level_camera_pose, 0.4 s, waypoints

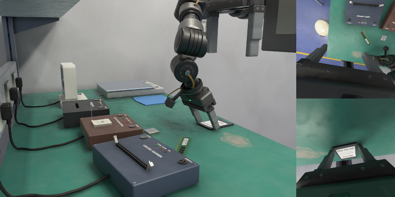R 191 277 843, 41 88 22, -48 0 88, 74. L 160 24 534, 0 100 0, -37 0 93, 110. Camera 294, 0 23 97, 100 1 0
R548569461541588522452500588074 L540506383500600500463500593110

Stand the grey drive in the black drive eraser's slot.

R548567461541588522452500588060
